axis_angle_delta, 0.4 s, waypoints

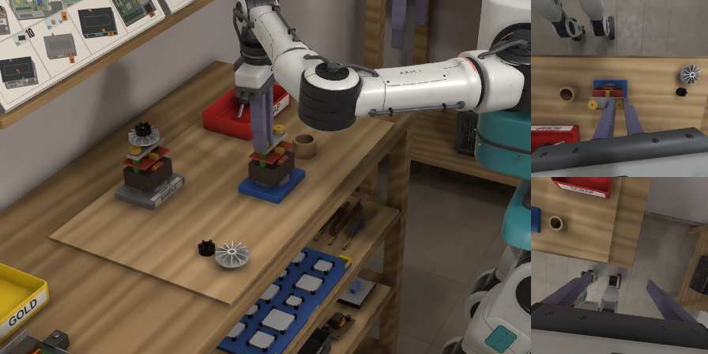R 355 -153 205, 0 0 -100, 0 -100 0, 128. L 486 263 125, -1 0 -100, -11 99 0, 20. Base. Camera -198 1517 955, 40 -74 -54, -89 -46 -3

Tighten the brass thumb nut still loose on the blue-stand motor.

right position: 0.0 0.0 0.0
left position: 0.1 0.1 0.0; rotation: -0.01 -0.02 -1.00 20.5; gripper: 1.0
base: 0.0 0.0 0.0
